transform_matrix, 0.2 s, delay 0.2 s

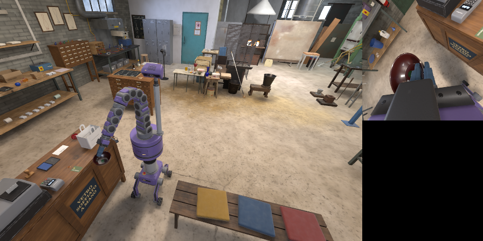R 509 -137 1174, 70 -15 -70, -51 -79 -34, 11. Base. Camera 1122 631 2071, -79 -18 -58, -24 97 3
matrix: 0.501 -0.514 0.696 0.509 -0.599 -0.786 -0.150 -0.137 0.625 -0.342 -0.702 1.174; gripper: 0.011
base: 0.000 0.000 0.000

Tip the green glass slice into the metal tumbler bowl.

matrix: 0.500 -0.514 0.697 0.509 -0.601 -0.786 -0.148 -0.137 0.624 -0.344 -0.701 1.175; gripper: 0.000
base: 0.112 0.002 -0.001
